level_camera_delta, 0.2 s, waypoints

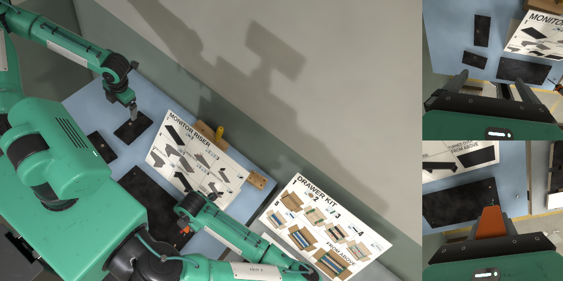R 78 1171 312, 0 100 1, 74 0 -68, 42. L -184 999 676, 0 100 0, 77 0 -64, 110. Base. Camera 1378, 12 86 49, 99 -14 0

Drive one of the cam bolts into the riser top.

R500503500500500500490 L500500500 B500500500
